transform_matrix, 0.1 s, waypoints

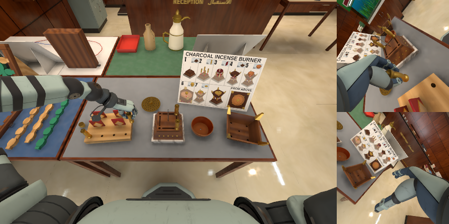R 305 -471 418, 0 0 -100, 100 0 0, 81, tips 13 -11 103, 20 89 104, 5 90 105, -9 34 55. L 460 181 130, 0 1 -100, -17 98 1, 13, tips 12 -24 104, 20 -49 105, 5 -50 105, -8 -36 47. Base. Head 0 55. Camera 126 0 657, 57 0 -82, 0 -100 0
right matrix: 0.000 1.000 -0.002 0.305 1.000 0.000 0.001 -0.471 0.001 -0.002 -1.000 0.418; gripper: 0.081; thumb: 0.013 -0.011 0.103; index: 0.020 0.089 0.104; middle: 0.005 0.090 0.105; ring: -0.009 0.034 0.055
left matrix: -0.985 -0.173 0.003 0.460 -0.173 0.985 0.010 0.181 -0.004 0.010 -1.000 0.130; gripper: 0.013; thumb: 0.012 -0.024 0.104; index: 0.020 -0.049 0.105; middle: 0.005 -0.050 0.105; ring: -0.008 -0.036 0.047
base: 0.000 0.000 0.000
head: 0.002 0.966

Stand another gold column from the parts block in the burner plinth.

right matrix: 0.000 1.000 -0.001 0.305 1.000 0.000 0.001 -0.471 0.001 -0.001 -1.000 0.418; thumb: 0.013 -0.010 0.103; ring: -0.009 0.034 0.056
left matrix: -0.985 -0.174 0.007 0.481 -0.174 0.985 0.006 0.118 -0.008 0.004 -1.000 0.149; gripper: 0.000; thumb: 0.013 -0.041 0.099; index: 0.018 -0.041 0.102; middle: 0.005 -0.041 0.101; ring: -0.008 -0.035 0.047
base: 0.000 -0.001 -0.001
head: 0.000 0.965
